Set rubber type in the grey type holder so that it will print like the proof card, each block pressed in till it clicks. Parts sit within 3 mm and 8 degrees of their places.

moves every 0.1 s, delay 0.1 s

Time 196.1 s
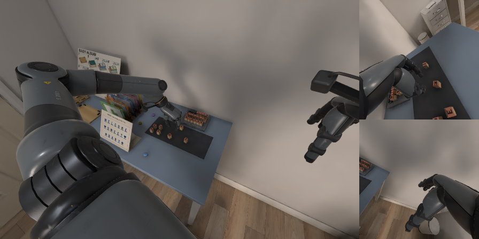C546 R573560298500600500565500576096t517487622i529606623m506607625r482607621e616526213 L491637373500600501410500543011t516473624i525434625m506456574r487460566e416547331

L491507490
L495506495499502500500
L498504498
hold
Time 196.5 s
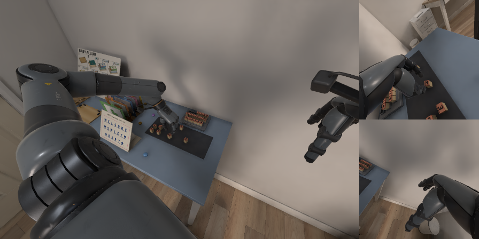C546 R573560298500600500565500576096t517487622i529606623m506607625r482607621e616526213 L488640370500600500413500550011t516473624i525434625m506456574r487460566e416548330

hold
hold
L500507499500501500500
L501514498
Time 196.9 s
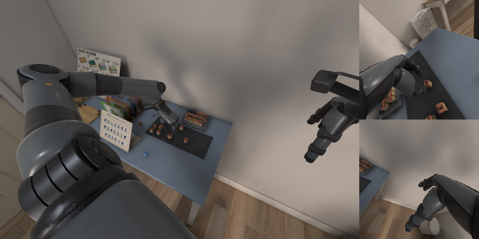C546 R573560298500600500565500576096t517487622i529606623m506607625r482607621e616526213 L488641370500600500414500551011t516473624i525434625m506456574r487460566e416549331

L501515499
L500512500t501497500i500502500
L500508500t501495500i500504500
L500504499t500495500
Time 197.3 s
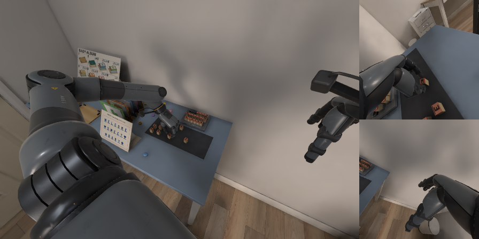C546 R573560298500600500565500576096t517487622i529606623m506607625r482607621e616526212 L488646370500600500414500551008t517470624i525436625m506456574r487460566e417553331

Lt500496500i500504500
L500500500t500497499
Lt501488496i499511496m500500498r500500498
L500498500t502480493i498519492m500500497r500500497
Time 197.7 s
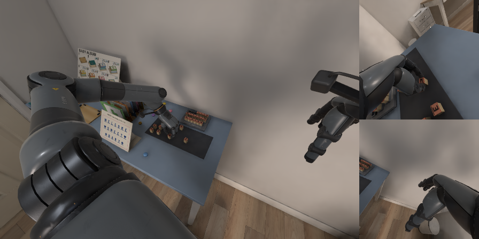C546 R573560298500600500565500576096t517487622i529606623m506607625r482607621e616526213 L488647370500600500414500551002t517466623i525439625m506456574r487460566e417553331

L500491500m500500497
L500483500m500500497r500500497
L501477500t505484494m500500497r500500497
L501475501500499500500t505485495i499516494m500500497
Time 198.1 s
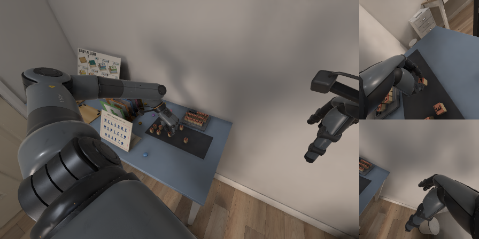C546 R573560298500600500565500576096t517487622i529606623m506607625r482607621e616526213 L488640370500600500414500551000t514465623i525440624m506456570r487460562e416549330

L506480508500490500500t505486495i499515494m500500497r500500497
L511488517500479500500m500500497
L517494525499469500500t505487496i499514495m500500497r500499497
L521498530500463500500m500500497
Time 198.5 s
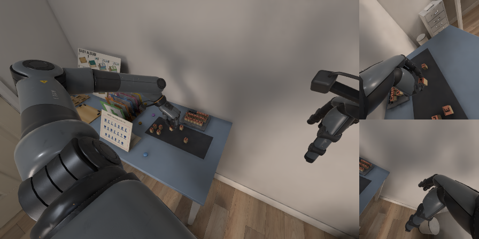C546 R573560298500600500565500576096t517487622i529606623m506607625r482607621e616526213 L493634377500600500403500524001t515465623i525440624m506456566r487459559e416545330

L521500530501462500500m500499498
L520501527501464500500m500499498r500499499
L520500526501466500500
L519499525501468499500
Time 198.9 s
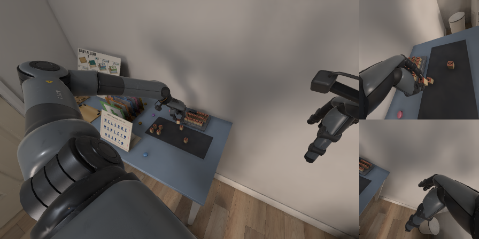C546 R573560298500600500565500576096t517487622i529606623m506607625r482607621e616526213 L501634389499600499405499470001t516465623i525440624m506455563r487458557e418547332

L519500523501469499500t503488496i499513495r500499499
L520501525501467500500
L521501528501464500500
L522500530501461500500
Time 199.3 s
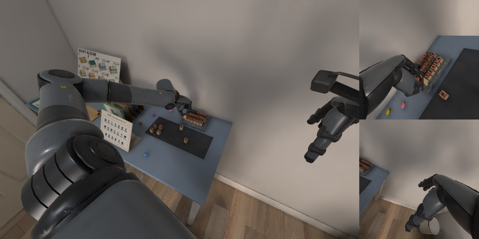C546 R573560298500600500565500576096t517487622i529606623m506607625r482607621e616526213 L510634400500600499431499428002t516466623i525440624m506455563r486457556e422557335

L523500532502459500500
L521501529502463501500
L518503523501470501500
L512505516501482501500
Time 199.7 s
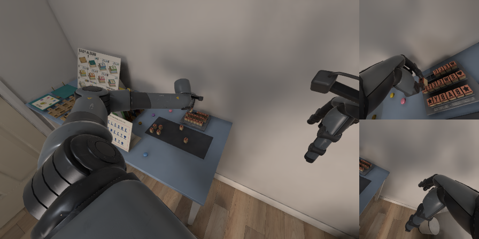C546 R573560298500600500565500576096t517487622i529606623m506607625r482607621e616526212 L519635412501600499477499403002t516466623i525440624m506455563r486457556e436571340

L507506510501492501500
L503505505
L501503501501500500500
hold
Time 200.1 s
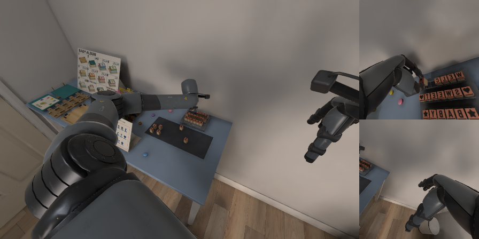C546 R573560298500600500565500576096t517487622i529606623m506607625r482607621e616526213 L521637415500600500484500401002t516466623i525440624m506455563r486457556e441574341

L500501500
hold
L500500500
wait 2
L499501499502496498500
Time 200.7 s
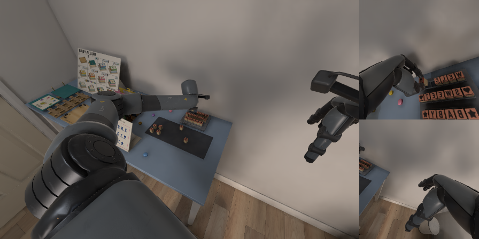C546 R573560298500600500565500576096t517487622i529606623m506607625r482607621e616526213 L521637415500600500484500401002t516466623i525440624m506455563r486457556e441574341

L498503498504493497500
L499508498503495498500
L500511500
L500511500t505488497i499514495
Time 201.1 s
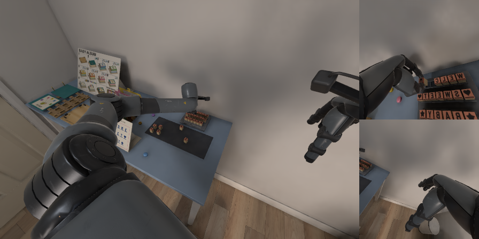C546 R573560298500600500565500576096t517487622i529606623m506607625r482607621e616526213 L521639415503600504490504401002t516466623i525440624m506455563r486457556e441577340

L500510500
L500508500
L500507500
L500505499t503488496i499511496
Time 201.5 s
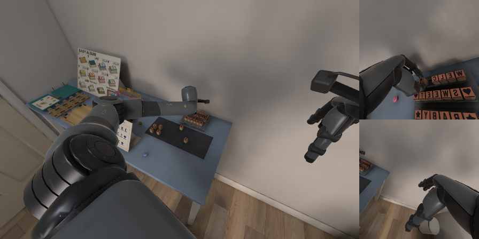C546 R573560298500600500565500576096t517487622i529606623m506607625r482607621e616526213 L521642415503600504490504401002t517467623i525441624m506455563r486457556e441578340

Li499510496
Lt503489497
Lt503490497i499510496
Lt502492498i499508497
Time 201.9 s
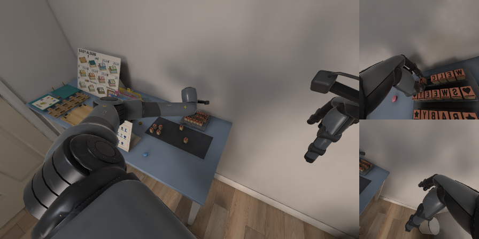C546 R573560298500600500565500576096t517487622i529606623m506607625r482607621e616526212 L521644415503600504490504401002t517467623i525440624m506455563r486457556e441579339

Lt501497499i500503499
Lt500501500i500499500
Lt500501500i500499500
Lt500502500i500498500
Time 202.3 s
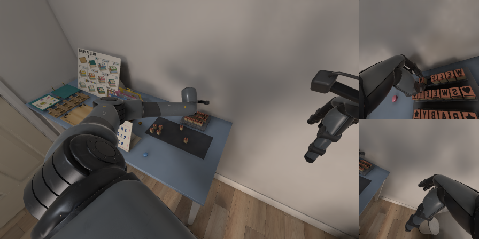C546 R573560298500600500565500576096t517487622i529606623m506607625r482607621e616526213 L521644415503600504490504401004t517468623i525439624m506455563r486457556e441579339

Lt500502500i500498500
Lt500503500i500497500
Li500498500
Lt500503500i500499500
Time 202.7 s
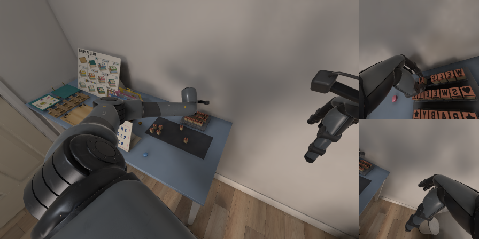C546 R573560298500600500565500576096t517487622i529606623m506607625r482607621e616526213 L521644415503600504490504401007t517470623i525436624m506455563r486457556e442579339

Li500501500
hold
hold
hold
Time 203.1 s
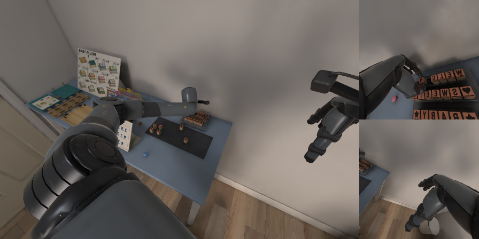C546 R573560298500600500565500576096t517487622i529606623m506607625r482607621e616526213 L521644415503600504490504401009t517471623i525436624m506455563r486457556e442579339

L500499500
L500498500
L500495500
L499491499
L499484499i500499500m500501502r500501502
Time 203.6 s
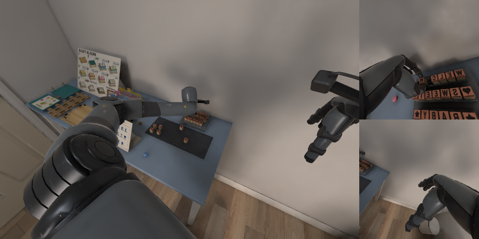C546 R573560298500600500565500576096t517487622i529606623m506607625r482607621e616526212 L521642415503600504490504401009t517472623i525437624m506455563r486457556e441578339

L497480498500499500500t500501500m500500506r500502506
L490486491500491500500i500498500m500500506r500502508
L479496482499481500500m500500506r500502506e487496497
L469500474499471500500m500500505r500500504e485498495
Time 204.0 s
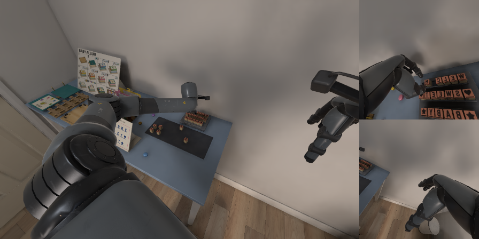C546 R573560298500600500565500576096t517487622i529606623m506607625r482607621e616526213 L517636412503600504500504400011t517473623i525435624m506456569r487459563e437575339

L461500469499465501500m500501505r500500503e486500494
L459499467498462501500e487502493
L458500466498461501500m500500502e488503493
L458501465498461501500e489505492
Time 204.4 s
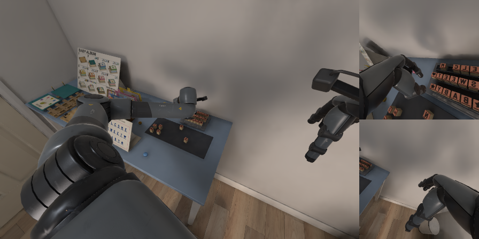C546 R573560298500600500565500576096t517487622i529606623m506607625r482607621e616526213 L501635399501600503550502413011t517473623i525434624m506457574r487460566e430575336

L458500465498461501500e488504491
L458500466498461501500e487504490
L459501467498463501500e485503489
L465504472498468501500e486496492
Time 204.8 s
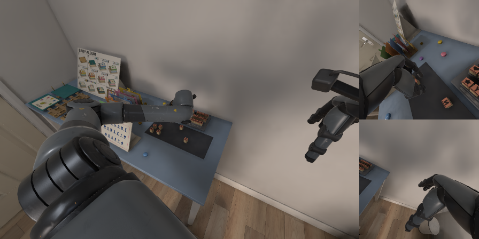C546 R573560298500600500565500576096t517487622i529606623m506607625r482607621e616526213 L482636384501600502589500454011t517473623i525434624m506456575r487460567e423576331

L473506478498475500500e489493495
L482507486499485500500e492495496
L490507492
L496505497
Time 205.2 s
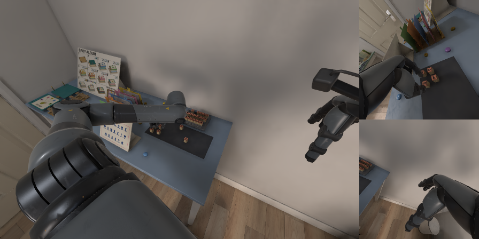C546 R573560298500600500565500576096t517487622i529606623m506607625r482607621e616525213 L472638376501600501599500483011t517473623i525434624m506456575r487460567e419574329

hold
L500501500
hold
hold
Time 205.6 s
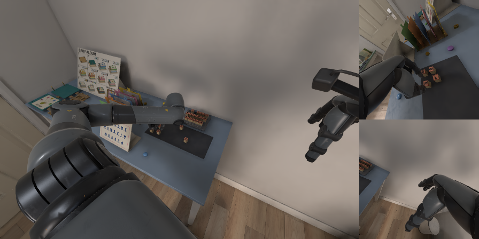C546 R573560298500600500565500576096t517487622i529606623m506607625r482607621e616525213 L471639375500600500599500483011t517473623i525434624m506456575r487460567e419574329

L500506499
L500513499500501500500
L500514500
L500512500t500498500i500501500
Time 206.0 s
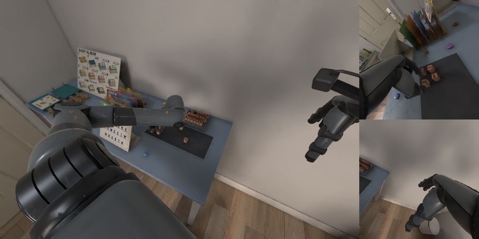C546 R573560298500600500565500576096t517487622i529606623m506607625r482607621e616525213 L471643375500600500598500482011t517473623i525434624m506456575r487460567e419576328

L500508500t500496500i500503500
L500504499
Lt500497500i500503500
Lt500497500i500503500
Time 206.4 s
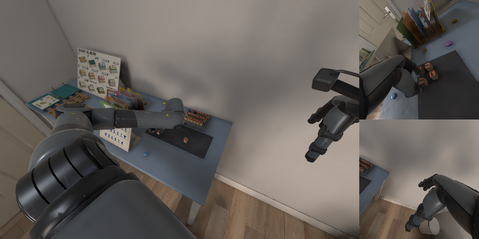C546 R573560298500600500565500576096t517487622i529606623m506607625r482607621e616525213 L472646375500600500598500482006t517469623i525437624m506456575r487460567e420577328

Lt500500501i500502500
L500498500t501489497i499511496m500500498r500500499
L500491500t503477491i498522490m500500497r500500497
L500483500t503473488i498525488m500500497
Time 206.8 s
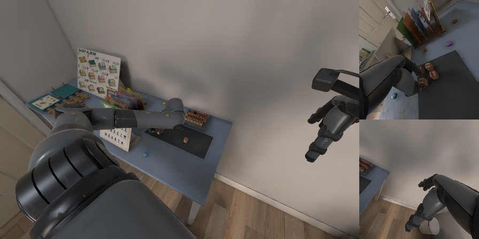C546 R573560298500600500565500576096t517487622i529606623m506607625r482607621e616525212 L472644375500600500598500482001t516466623i525440624m506456573r487460565e419576328

L499477500t504477490i498522490m500500497r500500497
L500476500499502500500t506478492m500500497r500500497e496480504
L501485500499510500500t507480493i498521491m500500497r500500497e496474505
L501494500500520500500t507482493i498520491m500500497r500500497e492475500
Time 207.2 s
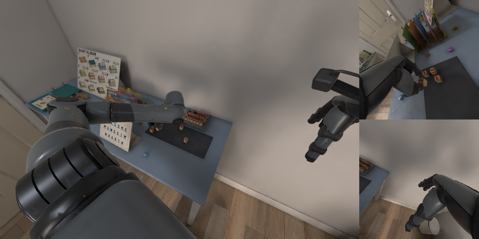C546 R573560298500600500565500576096t517487622i529606623m506607625r482607621e616525213 L472636375500600500597500476000t513464622i525440624m506456569r487460561e417569330

L501499500500530500500t507483494i498518492m500500497r500500497e487474495
L502500500500537500500t507485495i499517493m500500497
L502500500500540499500t507486495i499516494m500500497r500499498
L502499500500541499500i499515494m500500497r500499498
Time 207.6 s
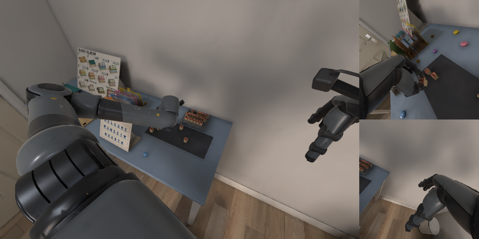C546 R573560298500600500565500576096t517487622i529606623m506607625r482607621e616525213 L472635375500600500572500431001t515465623i525440624m506456566r487459558e412555327

L503499500500541499500t505487496m500499498
L503499500501540499500r500499499
L503499501501540499500
L504499501500541499500i499514495r500499499
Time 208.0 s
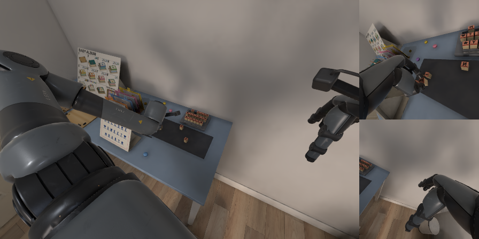C546 R573560298500600500565500576096t517487622i529606623m506607625r482607621e616525213 L474635375500600501520501402002t517466623i525440624m506455564r487458557e412532323

L504499500499541499500
L503500500499540499500
L502500500500538499500
L501499500500536499500
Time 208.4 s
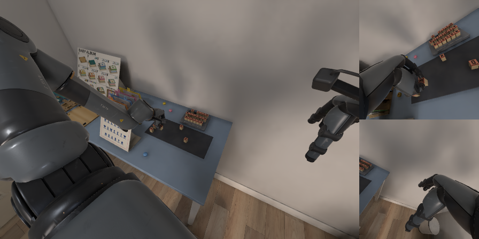C546 R573560298500600500565500576096t517487622i529606623m506607625r482607621e616525213 L476635375500600501461501408002t517466623i525440624m506455564r486457556e416520320

L500500500499527500500
L500502500499515500500
L500501500499508499500
L500499501499506500500
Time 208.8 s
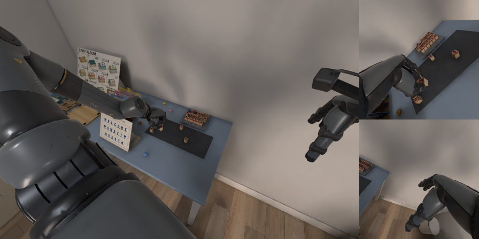C546 R573560298500600500565500576096t517487622i529606623m506607625r482607621e616525212 L475635375500600500437500423002t517466623i525440624m506455564r486457556e412523318

L501499500500506500500
L500501500500506500500
L501500501500506500500
L501500500499507500500t503487496i499513495
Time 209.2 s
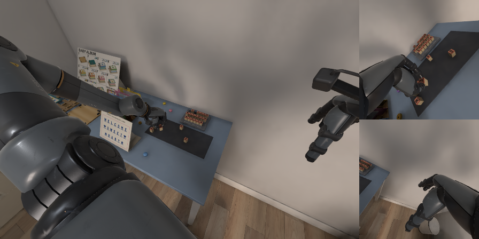C546 R573560298500600500565500576096t517487622i529606623m506607625r482607621e616525213 L476635375499600500430500429002t517466623i525440624m506455564r486457556e410526317

L501500499499507499500
L501500499500506499500
L501500500501506499500
L501500500500506500500
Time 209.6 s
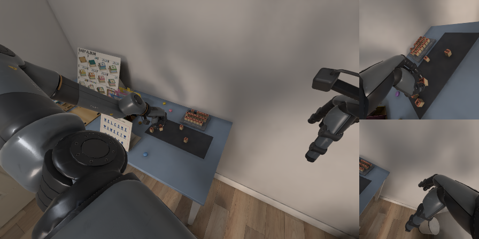C546 R573560298500600500565500576096t517487622i529606623m506607625r482607621e616525213 L476635375500600500423500436002t517466623i525440624m506455564r486457556e408529316

L501499500500508500500
L501500499500517500500
L503499500500528500500
L503500500500536500500
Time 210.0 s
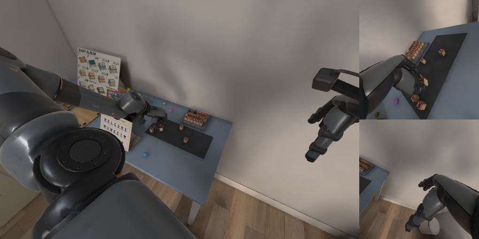C546 R573560298500600500565500576096t517487622i529606623m506607625r482607621e616525213 L477635375500600500409500458002t516466623i525440624m506455564r486457556e408531318

L502500500500539499500
L503501501500535499500
L503503500500529500500
L503505500500519500500
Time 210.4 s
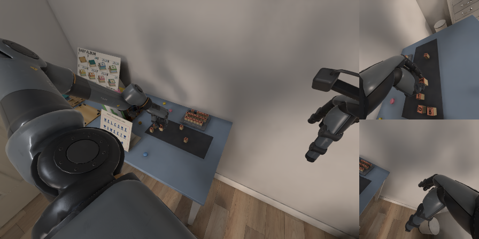C546 R573560298500600500565500576096t517487622i529606623m506607625r482607621e616525212 L478636375501600500400501509002t516466623i525440624m506455564r486457556e414533325

L503506500500508500500
L502511499
L500517499500500501500
L500518500
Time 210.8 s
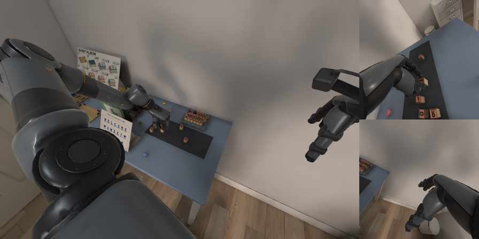C546 R573560298500600500565500576096t517487622i529606623m506607625r482607621e616525213 L479641375500600500401500517002t516466623i525440624m506455564r486457556e417535329

L500514500
L500509500
L500505500
L500502500
